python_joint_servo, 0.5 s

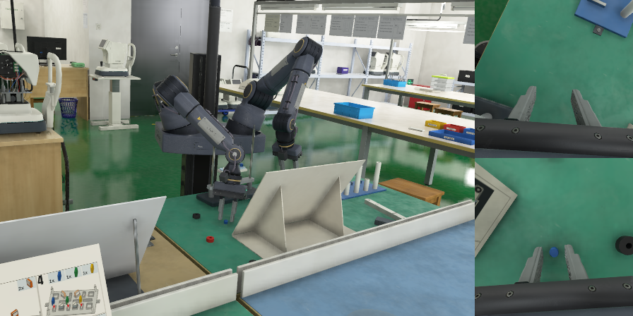R joints 3 80 26 76 -86 53 -79, 574 -63 772, 22 -14 -97, -53 -85 0, 32. L joints 6 46 6 114 -56 54 -3, 358 257 874, -24 31 -92, 79 61 0, 52. Torso joints 584. Base. Camera 1974 -493 1389, -92 30 -26, 29 95 7
right.servo_j([0.057, 1.396, 0.462, 1.320, -1.499, 0.927, -1.374])
right.gripper.move(0.032)
left.servo_j([0.102, 0.797, 0.108, 1.997, -0.980, 0.943, -0.044])
left.gripper.move(0.052)
torso.move(0.584)
base.move(0.000, 0.000, 0.000)

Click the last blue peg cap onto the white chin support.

right.servo_j([0.058, 1.409, 0.457, 1.310, -1.504, 0.921, -1.376])
right.gripper.move(0.000)
